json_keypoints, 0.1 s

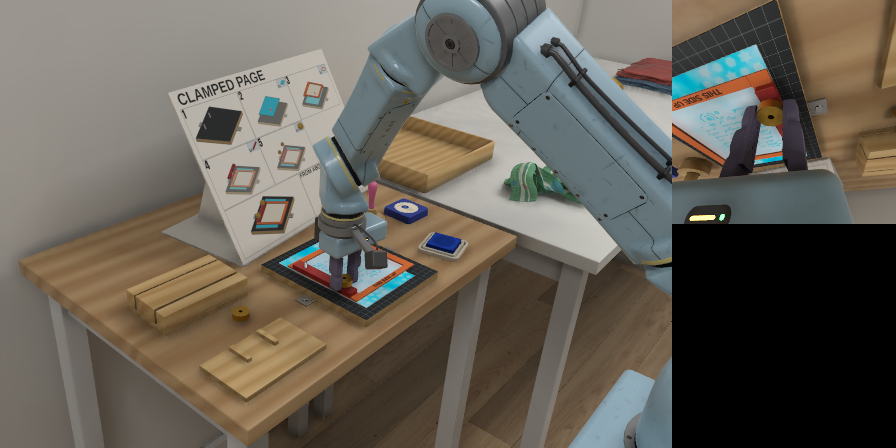R 577 10 841, 1 0 -100, 12 99 0, 23. Camera 44 682 1383, 56 -69 -46, -76 -65 5
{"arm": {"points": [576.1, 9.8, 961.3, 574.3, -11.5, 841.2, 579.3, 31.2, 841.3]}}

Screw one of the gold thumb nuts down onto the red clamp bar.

{"arm": {"points": [580.9, 8.7, 961.3, 575.7, 0.4, 841.3, 587.5, 16.5, 841.3]}}
